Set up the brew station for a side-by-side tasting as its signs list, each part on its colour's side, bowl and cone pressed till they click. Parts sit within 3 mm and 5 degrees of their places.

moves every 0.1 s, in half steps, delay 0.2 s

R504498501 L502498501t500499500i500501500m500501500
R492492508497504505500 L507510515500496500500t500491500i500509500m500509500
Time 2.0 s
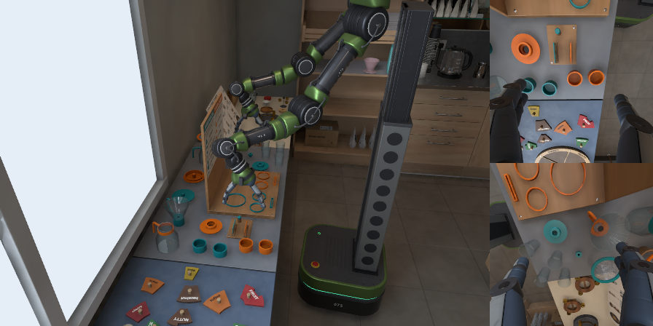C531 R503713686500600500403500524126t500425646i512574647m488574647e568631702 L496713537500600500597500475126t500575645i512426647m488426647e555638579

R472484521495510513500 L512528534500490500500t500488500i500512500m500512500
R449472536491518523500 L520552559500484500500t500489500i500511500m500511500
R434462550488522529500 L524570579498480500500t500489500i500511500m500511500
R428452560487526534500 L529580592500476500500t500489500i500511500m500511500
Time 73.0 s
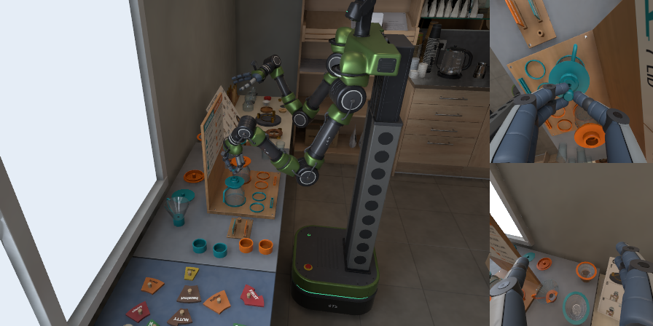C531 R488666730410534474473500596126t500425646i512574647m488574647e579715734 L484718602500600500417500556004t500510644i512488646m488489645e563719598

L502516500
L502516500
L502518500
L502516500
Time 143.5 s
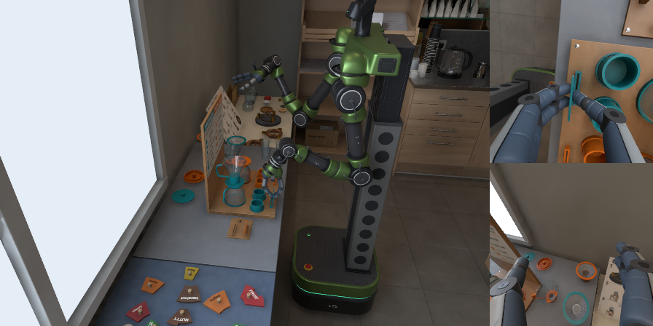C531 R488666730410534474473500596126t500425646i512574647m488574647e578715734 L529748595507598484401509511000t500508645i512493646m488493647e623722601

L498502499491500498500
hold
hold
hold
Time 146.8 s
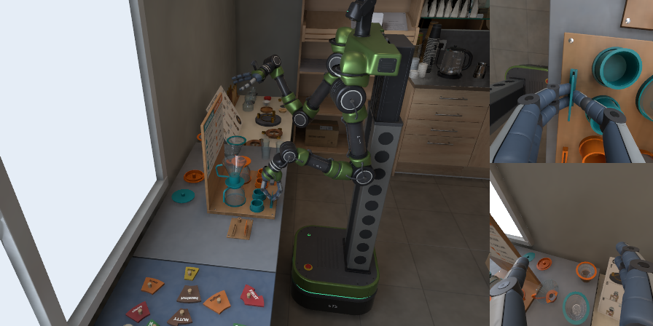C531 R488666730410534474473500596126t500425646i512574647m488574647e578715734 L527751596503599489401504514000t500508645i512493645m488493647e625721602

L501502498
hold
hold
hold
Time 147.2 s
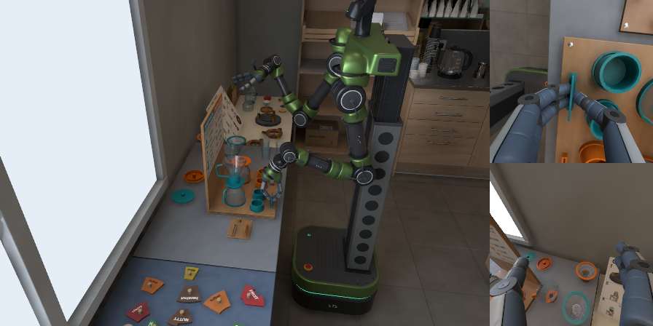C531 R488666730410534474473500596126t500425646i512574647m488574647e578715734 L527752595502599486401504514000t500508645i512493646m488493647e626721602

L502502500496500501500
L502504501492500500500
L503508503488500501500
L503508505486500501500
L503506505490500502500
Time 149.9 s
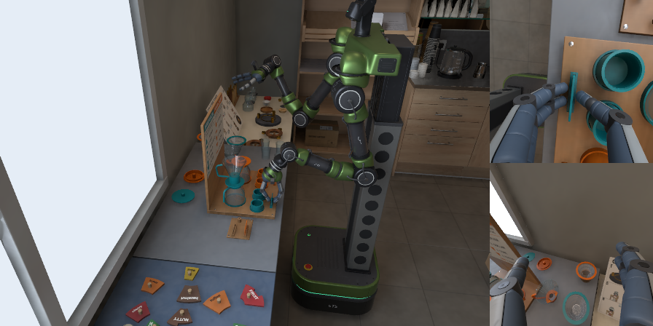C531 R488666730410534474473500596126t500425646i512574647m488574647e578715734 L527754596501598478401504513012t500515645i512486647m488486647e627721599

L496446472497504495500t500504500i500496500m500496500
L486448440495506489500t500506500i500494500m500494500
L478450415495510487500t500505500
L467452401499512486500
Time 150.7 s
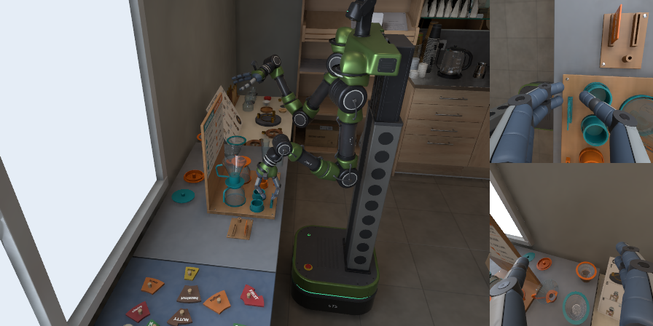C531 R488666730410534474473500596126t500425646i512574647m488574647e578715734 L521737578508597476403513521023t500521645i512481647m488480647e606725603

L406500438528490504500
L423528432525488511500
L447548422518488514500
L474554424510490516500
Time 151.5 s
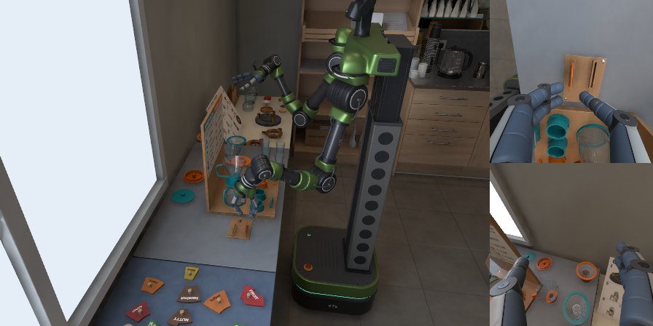C531 R488666730410534474473500596126t500425646i512574647m488574647e579715734 L498741553503600500401502515023t500521645i512480647m488480647e580723590

hold
hold
L500510502498500492500t500496500i500505500m500505500
L499524502499500486500t500495500m500506500
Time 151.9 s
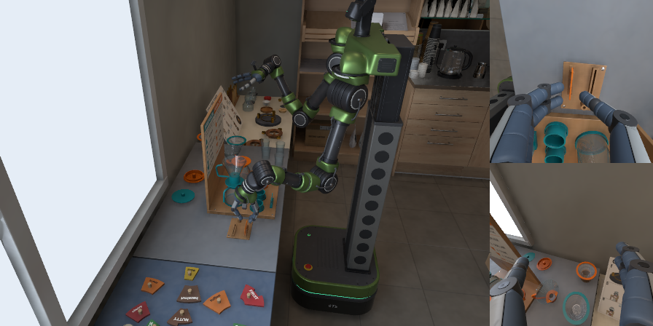C531 R488666730410534474473500596126t500425646i512574647m488574647e579715734 L498744550500600500401500515023t500521645i512480647m488480647e581723590

L498538500498502482500i500505500
L500548500496502484500t500498499i500503499m500503499
L502548500498500490500t500494498i500506498m500506498
L502542501t500499501i500501500m500500499
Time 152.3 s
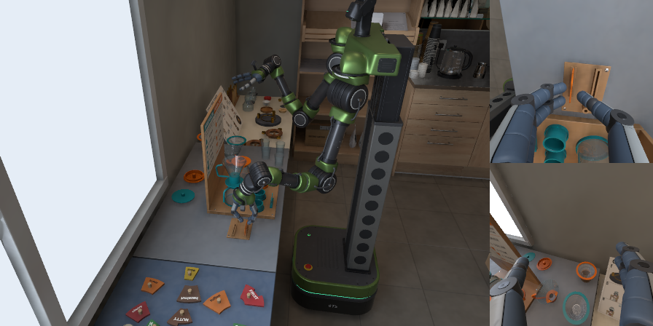C531 R488666730410534474473500596126t500425646i512574647m488574647e579715734 L497747551507600499401507515014t500517645i512485647m488485647e579723590

L502526501t500500501m500499500
L502512501i500498501
hold
Lt500496500i500504500m500503501
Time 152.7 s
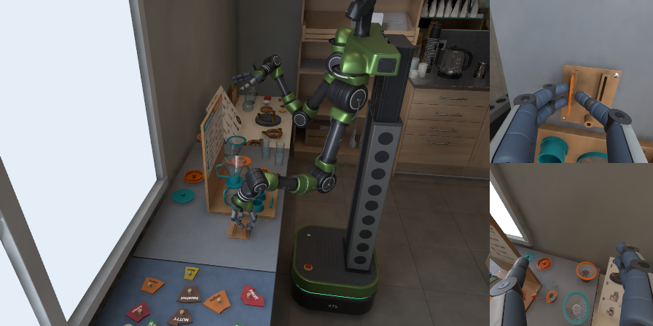C531 R488666730410534474473500596126t500425646i512574647m488574647e579715734 L498755551511599499402511515010t500514645i512487646m488487646e580723590

Lt500495500i500505500m500504500
Lt500495500i500505500m500505500
Lt500495500i500505500m500505500
Lt500495500i500505500m500505500
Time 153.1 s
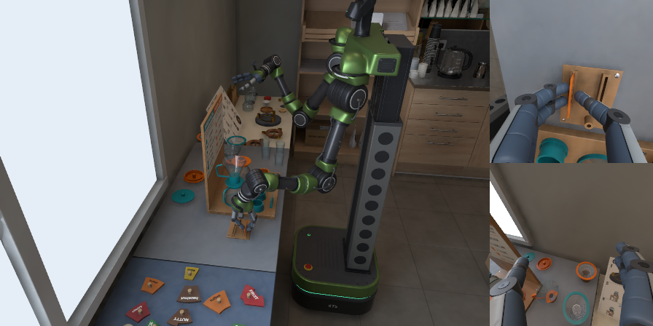C531 R488666730410534474473500596126t500425646i512574647m488574647e579715734 L497756551511599498402511515006t500512646i512489647m488488647e580723591

Lt500499500i500501500m500505500
Lt500496498i500503498m500502499
Lt500492496i500507497m500505497
Lt500487493i500510495m500508495
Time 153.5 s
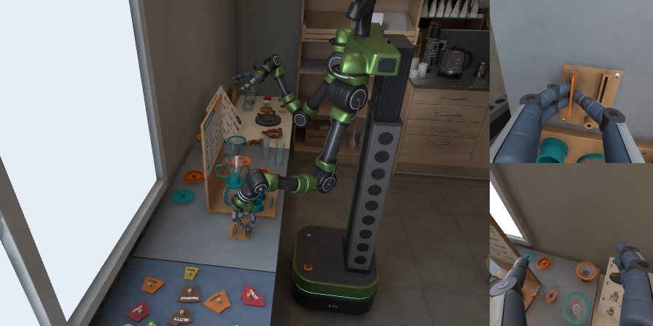C531 R488666730410534474473500596126t500425646i512574647m488574647e579715734 L498755551511599498402511515000t500509646i512492648m488492647e580723591

Li500510495m500509495
Lt500488494i500511495m500509496
hold
hold
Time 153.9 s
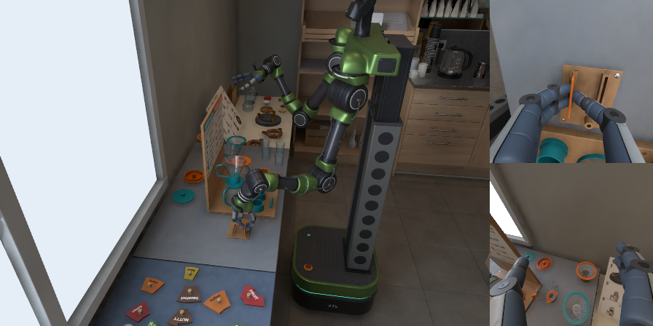C531 R488666730410534474473500596126t500425646i512574647m488574647e579715734 L497756551511599498402511515000t500508645i512493647m488492646e580723591

L504478499500496500500
L513460495500492502500
L543454482499482504500
L579466467499472506500
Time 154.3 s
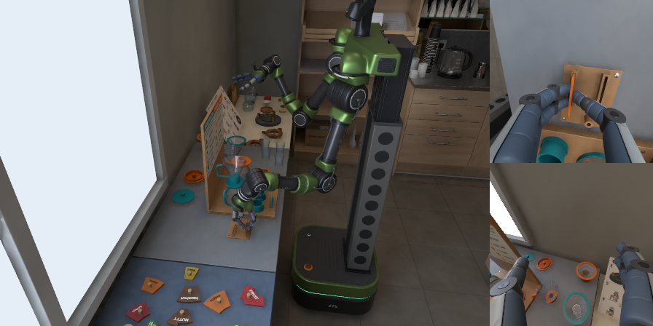C531 R488666730410534474473500596126t500425646i512574647m488574647e579715734 L498754551511599499402511513000t500507645i512493646m488492646e580723591

L603480456501468506500
L614490451501468506500
L618496450499470504500
L618498450499472504500
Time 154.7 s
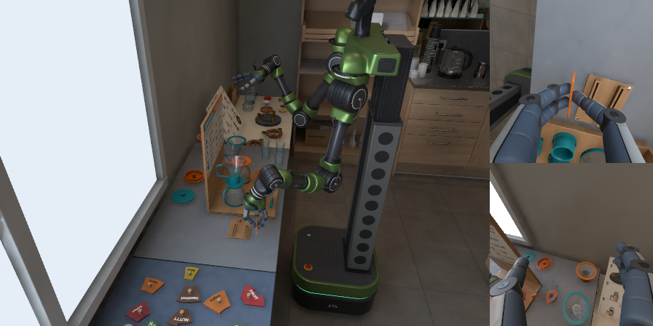C531 R488666730410534474473500596126t500425646i512574647m488574647e579715734 L511748544507600500400507497000t500507645i512493646m488492646e586724593

L618498450499472504500
L618496450499470504500
L618492450497468503500
L614490451497468503500
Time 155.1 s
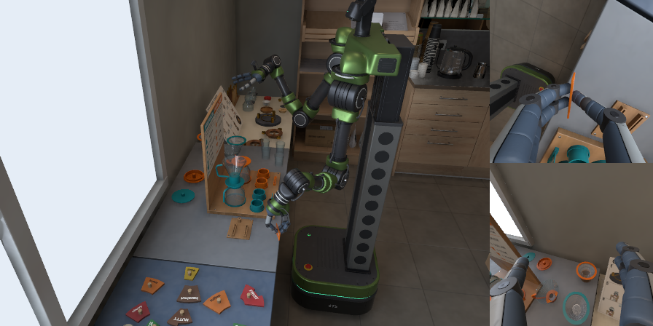C531 R488666730410534474473500596126t500425646i512574647m488574647e579715734 L532748535503600501402503479000t500507645i512493646m488492646e596725599

L601490456497472503500
L584492464499476502500
L552494478
hold
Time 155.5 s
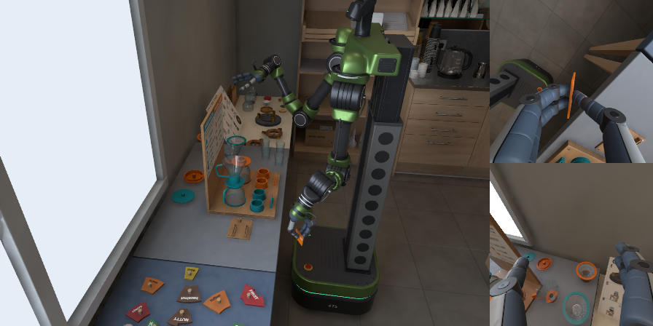C531 R488666730410534474473500596126t500425646i512574647m488574647e578715734 L552746527500600500408500461000t500507645i512493646m488492646e600725605

hold
hold
hold
B501498500
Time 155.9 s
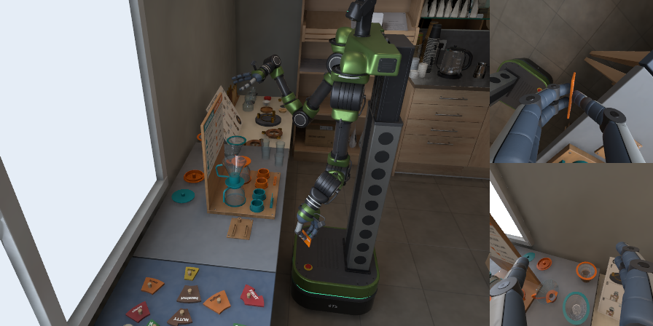C531 R488666730410534474473500596126t500425646i512574647m488574647e578715734 L556746525500600500410500457000t500507645i512493646m488492646e600725605

B501493500
B500484500
B500476500
B500468500
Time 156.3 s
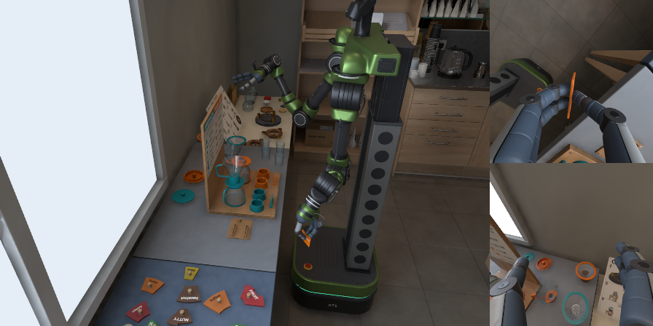C531 R488665731410534475473500596126t500425646i512574647m488574647e578715735 L556746526500600500410500457000t500507645i512493646m488492646e600725607

B501460501
B501453501
B501448501
B500443500
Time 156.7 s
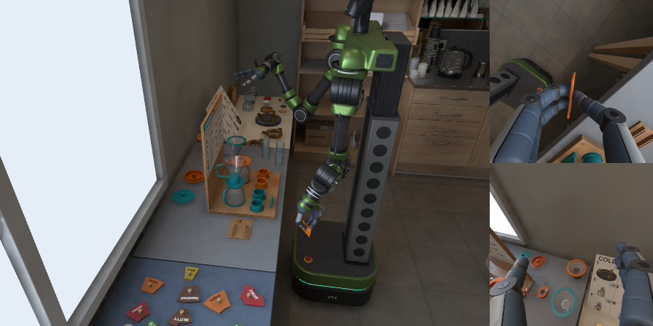C531 R490665747410534474473500596126t500425646i512574647m488574647e580715748 L559746541500600500410500457000t500507645i512493646m488492646e602725620

B500438500
B501435500
B501432501
B501431501
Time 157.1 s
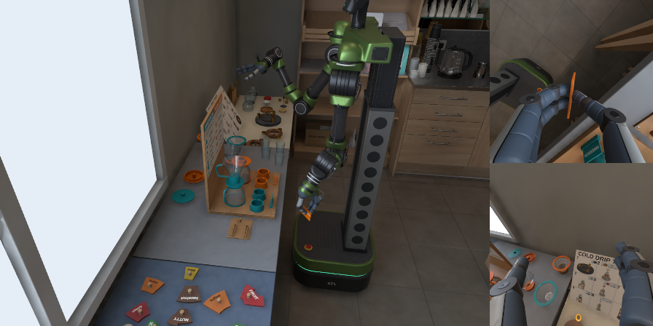C531 R494665772410534474473500596126t500425646i512574647m488574647e584715773 L562746567500600500410500457000t500507645i512493646m488492646e605725645

B501430501
B501431500
B501432501
B501435501
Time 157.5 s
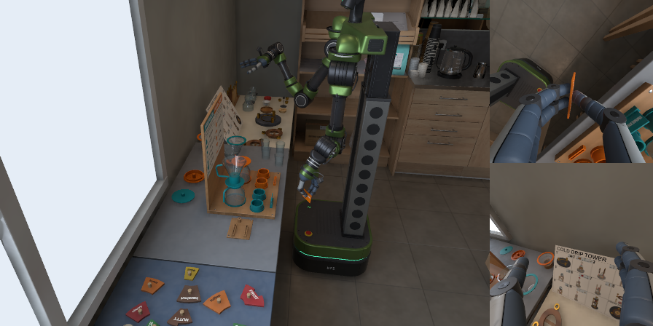C531 R498666803410534474472500596126t500425646i512574647m488574647e588715803 L567746598500600500410500456000t500507645i512493646m488492646e610725675

B501438501
B500443500
B500448500
B501454500
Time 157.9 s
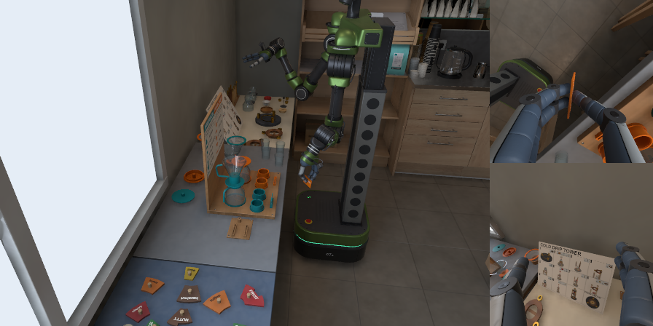C531 R502666831410534474472500596126t500425646i512574647m488574647e592715831 L571745626500600500410500456000t500507645i512493646m488492646e614725703

B501460501
L501502496 B500467501
B500475500
B500484500
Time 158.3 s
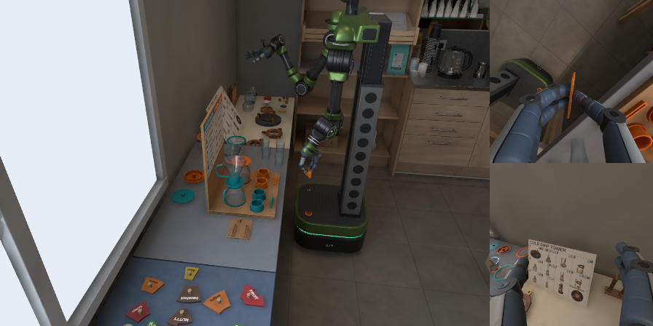C531 R504666850410534473472500596126t500425646i512574647m488574647e595715852 L574745645500600500410500456000t500507645i512493646m488492646e617725724

B500492500
hold
hold
hold
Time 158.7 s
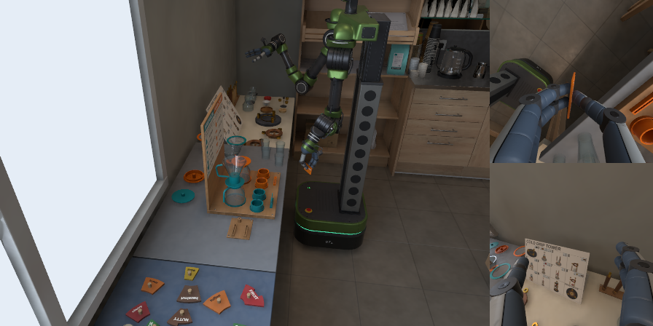C531 R505666856410534473472500596126t500425646i512574647m488574647e596715860 L575745651500600500410500456000t500507645i512493646m488492646e618725732

hold
Lt500489495m500510495
hold
hold
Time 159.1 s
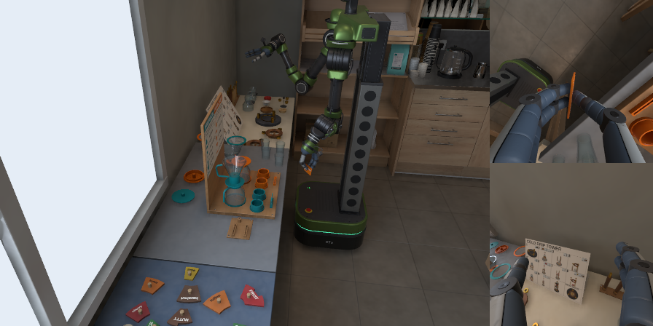C531 R505666855410534474472500596126t500425646i512574647m488574647e596715860 L575746650500600500410500456000t500507645i512493646m488492646e618725732

hold
L478500493501510498500
L452500487501522498500
L423498477503534495500
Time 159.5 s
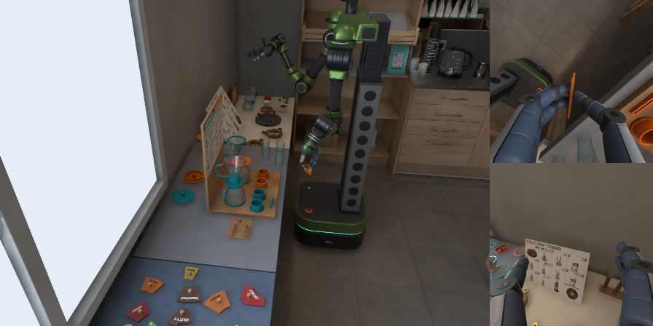C531 R505666856410534474472500596126t500425646i512574647m488574647e596715860 L575746651500600500410500456000t500507645i512493646m488492646e618725732

L407496472503540493500
L392492467503544493500
L386488467503544493500
L386486469501544494500
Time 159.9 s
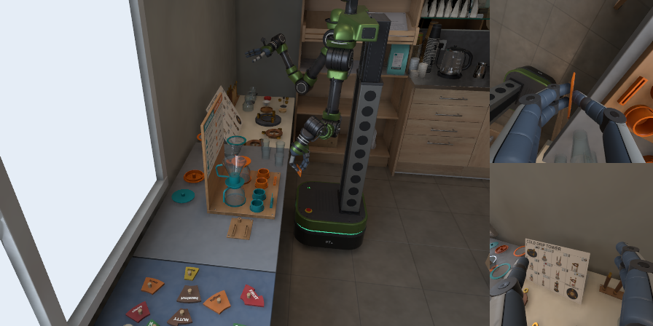C531 R505666856410534474472500596126t500425646i512574647m488574647e596715860 L561745647505600501403505476000t500507645i512493646m488492646e613725721

L393490471501544494500
L419506480501538494500
L450518487499530496500
L478518495500518498500
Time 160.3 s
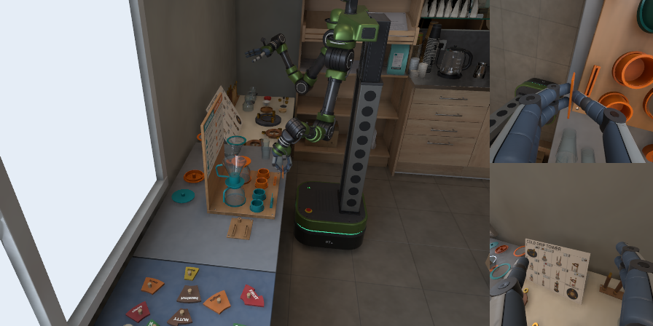C531 R505666855410534474472500596126t500425646i512574647m488574647e596715860 L540744641510600500401510504000t500508645i512493646m488492646e601721705

hold
hold
hold
hold
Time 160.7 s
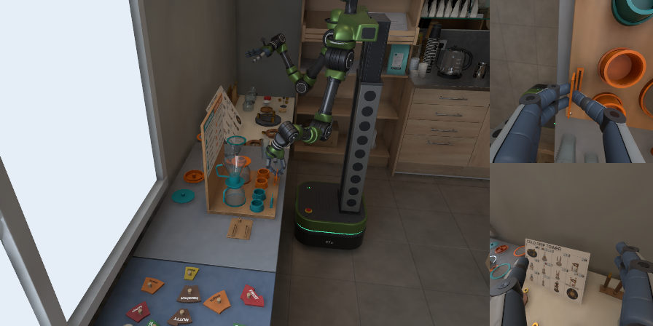C531 R505666855410534474472500596126t500425646i512574647m488574647e596715860 L536747640512599499402512515000t500507645i512493646m488492646e596719701

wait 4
L500502500504500501500
L498504500509500502500
L496504499511500504500
L494504499513498503500
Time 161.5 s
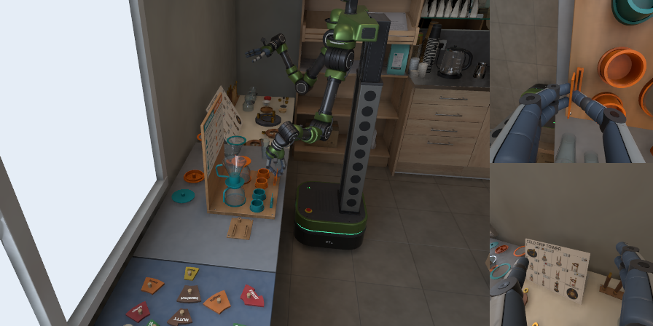C531 R505666856410534474472500596126t500425646i512574647m488574647e596715860 L536747640511599500402511515000t500507645i512493646m488492646e596719701

L494504499513498503500
L496504499513498501500
L498506499
hold
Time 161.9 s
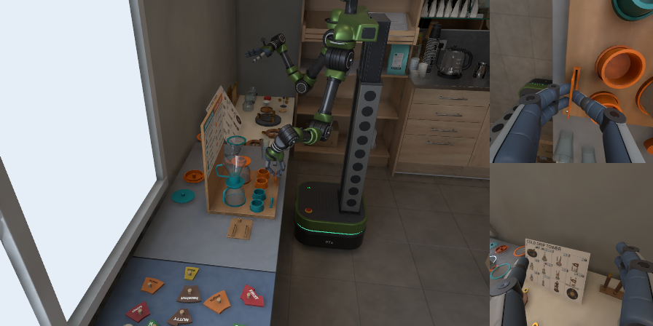C531 R505666855410534474472500596126t500425646i512574647m488574647e596715860 L534748640509599508401508515000t500507645i512493646m488492646e595718699

L500504502
L501504504
L501504506
L502502508
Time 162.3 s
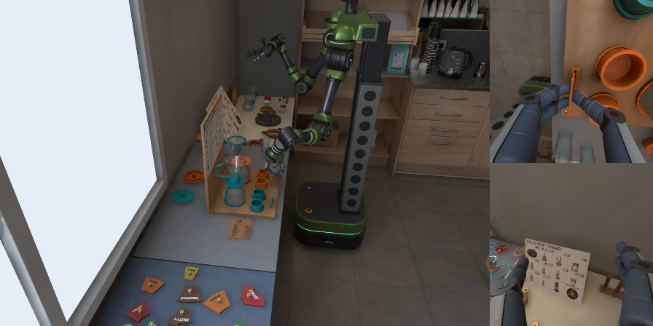C531 R505666855410534474472500596126t500425646i512574647m488574647e596715860 L534749640510599511401508514000t500507645i512493646m488492646e595718697

L502500510
L500500510
L500500510
L500500510
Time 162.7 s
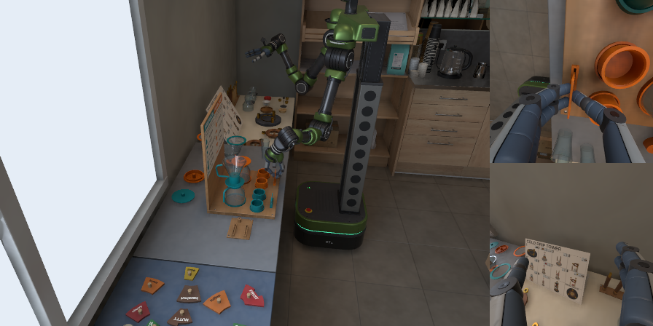C531 R505666855410534474472500596126t500425646i512574647m488574647e596715860 L534750641510599511401508514000t500507645i512493646m488492646e595718698

L503500503
L503500493
L501502487
L501502485498500500500
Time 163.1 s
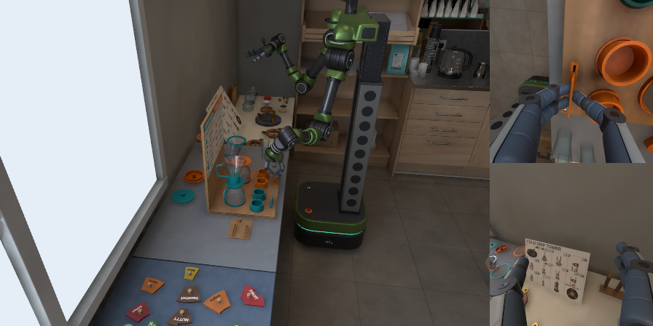C531 R505666855410534474472500596126t500425646i512574647m488574647e596715860 L534750642510599511401508514000t500507645i512493646m488492646e596719699

L502504489496500501500
L500504492494500501500t500490496i500512495m500510497
L501502496494500501500
hold
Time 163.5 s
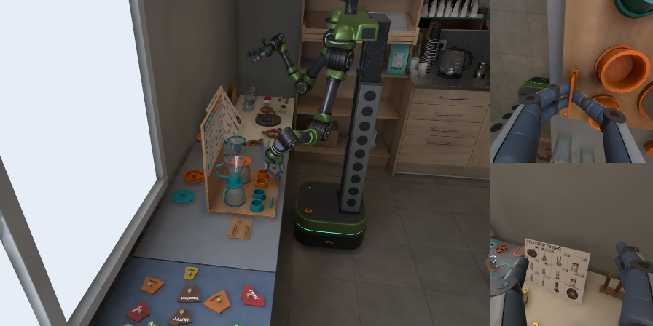C531 R505666855410534474472500596126t500425646i512574647m488574647e596715860 L534751640509599510401508514000t500507645i512493646m488492646e595718698

hold
hold
L502502501496500501500
L503504503492500502500
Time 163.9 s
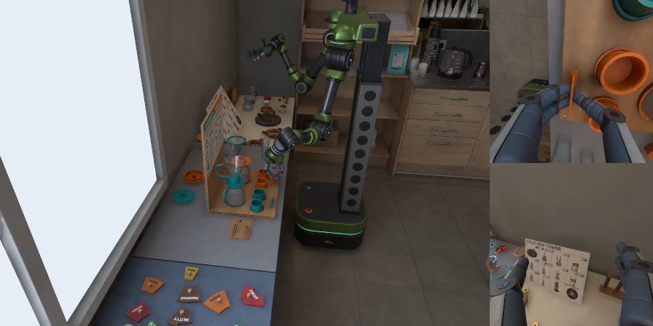C531 R505666856410534474472500596126t500425646i512574647m488574647e596715860 L533751639509599507401508514000t500508645i512493646m488493646e595718699

L503508505488500503500
L501508506486500503500
L501504506488500503500
hold
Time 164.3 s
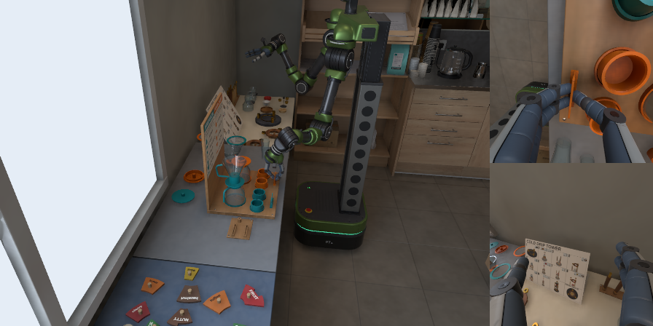C531 R505666856410534474472500596126t500425646i512574647m488574647e596715860 L534752640508600503401507514000t500508645i512493646m488493647e597719701

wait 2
Lt500494498i500506498m500505498
Lt500501500i500501500m500501500
Lt500502500i500499500m500498500
Lt500503500i500497500m500497500
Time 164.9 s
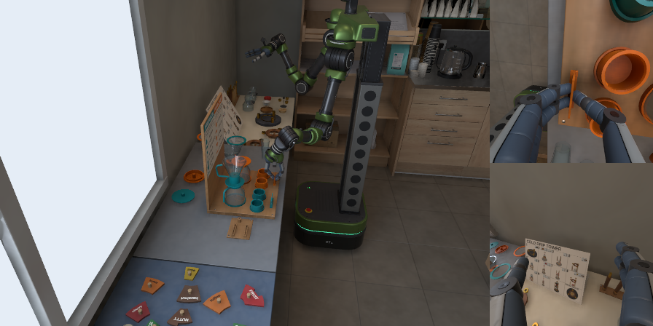C531 R505666855410534474472500596126t500425646i512574647m488574647e596715860 L534753640507600499401507513000t500508645i512493647m488493647e598720703

Lt500503500i500496500m500496500
L502500500t500505500i500494500m500495500
Lt500504500
hold
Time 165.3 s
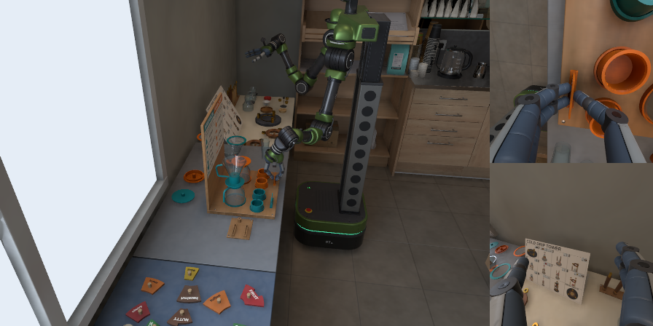C531 R505666855410534474472500596126t500425646i512574647m488574647e596715860 L534753640507600499401507513004t500511646i512491647m488490647e598720704

hold
hold
hold
hold
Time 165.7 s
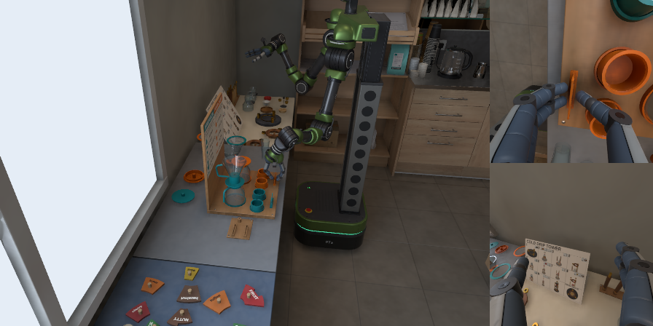C531 R505666855410534474472500596126t500425646i512574647m488574647e596715860 L534753640507600499401507513012t500515646i512486647m488486647e598720703

L502476501
L501452506
L493436522494502501500
L482436545490504502500t500504500i500496500m500496500
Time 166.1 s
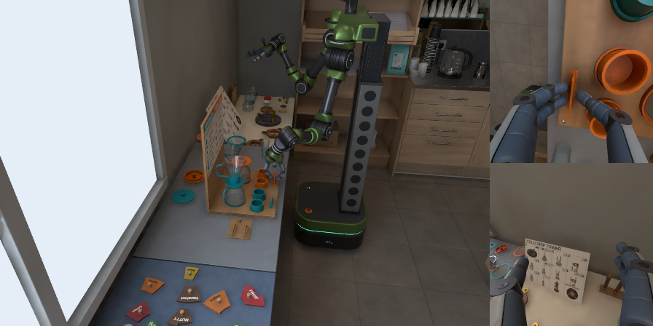C531 R505666855410534474472500596126t500425646i512574647m488574647e596715860 L534752640507600499401507513012t500515646i512486647m488486647e598720703

L468444573486506503500t500512500i500488500m500487500
L454454595485506506500t500520500i500480500m500480500
L442464606483508506500t500525500i500475500m500474500
L434470606481508506500t500527500i500472500m500472500
